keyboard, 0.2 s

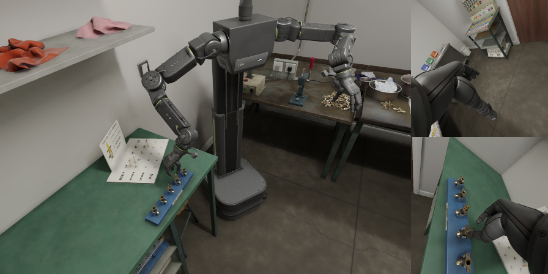R -193 778 693, 0 100 2, -90 1 -43, 9, tips 12 24 104, 13 55 106, 5 36 62, -8 34 55, -18 33 50. L 578 564 862, 0 100 0, -44 0 90, 81, tips 13 10 103, 18 -89 104, 3 -90 105, -11 -90 102, -24 -88 86. Base. Camera 880, -4 64 77, 100 6 0

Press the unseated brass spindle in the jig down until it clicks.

R> a7 f5 s4 x1
